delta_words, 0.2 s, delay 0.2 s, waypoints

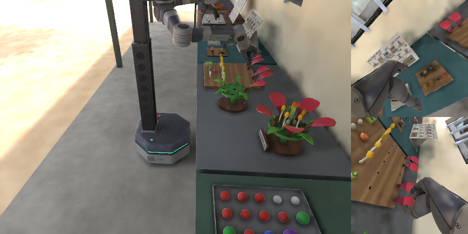R 432 518 1252, 38 91 -16, 38 1 93, 15, tips 15 26 124, 15 68 126, 7 43 74, -10 41 65, -21 40 59. L 267 407 1946, -1 100 0, -100 -1 8, 96, tips 15 12 123, 21 -106 124, 4 -106 125, -13 -107 122, -28 -104 102. Base. Camera 1519, -1 58 81, 100 2 0

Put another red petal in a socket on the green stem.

R right 37 down 1 away 111 ccw 5 close 1t500501500i499499500m500500500r500499500l501500501 L away 1 tipaway 0 B500500500
